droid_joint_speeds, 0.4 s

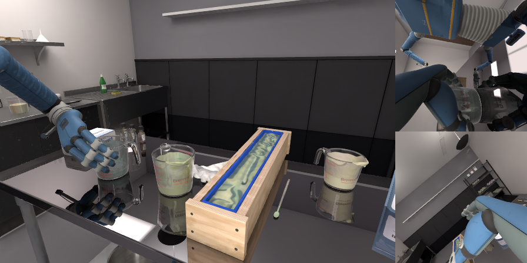R joints 160 42 -30 120 -71 54 85, 661 -479 1337, 56 79 -26, 83 -55 11, 154, tips 26 -17 196, 37 167 198, 7 168 200, -22 168 194. L joints 85 10 -31 37 -94 100 -15, 780 309 960, 45 -59 -67, 71 69 -12, 117, tips 27 -1 198, 38 -140 200, 7 -146 200, -21 -150 193. Torso joints 442. Camera 266 -333 1315, 84 44 -32, 45 -89 -2

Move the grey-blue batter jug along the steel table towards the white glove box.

[0.00, 0.00, 0.01, 0.00, 0.00, 0.00, 0.00, 0.00, 0.000, 0.000, 0.000, 0.000, 0.000, 0.000, 0.000, 0.000, 0.000, 0.000, 0.000, 0.000, -0.01, 0.00, 0.00, -0.02, 0.00, 0.00, 0.01, 0.11, -0.002, 0.035, -0.001, -0.002, -0.032, 0.000, 0.000, -0.032, 0.000, 0.000, -0.032, 0.000, 0.000]
